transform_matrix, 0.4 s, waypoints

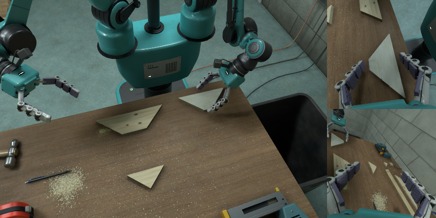R 448 -372 240, 63 71 -31, 77 -54 34, 116. L 386 83 26, -1 -62 -79, -100 1 0, 101. Camera 907 -233 803, -55 16 -82, 28 96 0
right matrix: -0.080 0.772 0.630 0.448 0.451 -0.536 0.714 -0.372 0.889 0.342 -0.305 0.240; gripper: 0.116
left matrix: -0.008 -1.000 -0.005 0.386 -0.785 0.010 -0.619 0.083 0.619 -0.001 -0.785 0.026; gripper: 0.101

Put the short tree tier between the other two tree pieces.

right matrix: -0.082 0.772 0.630 0.448 0.451 -0.535 0.714 -0.372 0.889 0.343 -0.305 0.240
left matrix: -0.008 -1.000 -0.006 0.386 -0.787 0.010 -0.616 0.083 0.617 0.000 -0.787 0.020; gripper: 0.104
